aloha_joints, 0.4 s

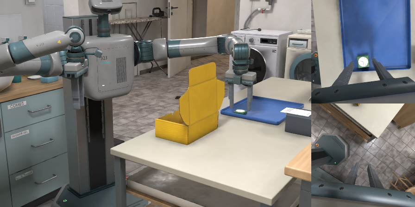R joints 110 71 -84 130 111 -105 21, 411 -367 143, 0 0 -100, 64 -77 0, 35. L joints 98 47 -94 94 -88 98 -27, 632 341 43, -3 12 -99, 96 28 0, 72. Torso joints 530. Base. Camera 1721 -1120 570, -73 63 -28, 66 75 0
[1.712, 0.825, -1.634, 1.636, -1.531, 1.712, -0.479, 0.56, 1.923, 1.246, -1.468, 2.264, 1.941, -1.828, 0.374, 0.27, 0.530, 0.000, 0.000, 0.000]

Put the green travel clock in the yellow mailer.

[1.676, 0.830, -1.642, 1.647, -1.558, 1.675, -0.472, 0.56, 1.923, 1.246, -1.467, 2.265, 1.941, -1.828, 0.374, 0.27, 0.530, 0.000, 0.000, 0.000]
